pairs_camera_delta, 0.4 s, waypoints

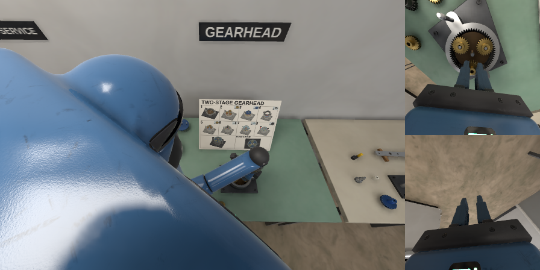R 641 752 416, 33 62 71, 68 -68 28, 22. L 211 203 790, 0 54 84, 66 -63 41, 17. Base. Head 52 57. Camera 852, 0 -55 -84

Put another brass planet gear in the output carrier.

R: position x=+0 y=-1 z=+0 rotation rx=+0.4 ry=-0.1 rz=+0.1 | L: position x=+0 y=+4 z=+2 rotation rx=+0.0 ry=-2.9 rz=-4.5 grip=-8 | base forward=+0 left=+0 turn_left=+0.0
